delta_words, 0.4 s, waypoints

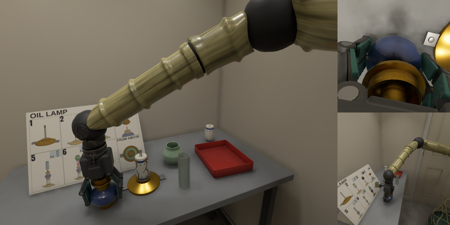R -222 383 400, -1 100 1, 97 0 25, 80. Base. Camera 422, -2 30 95, 100 5 0

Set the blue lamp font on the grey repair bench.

R right 0 open 19 B500500500
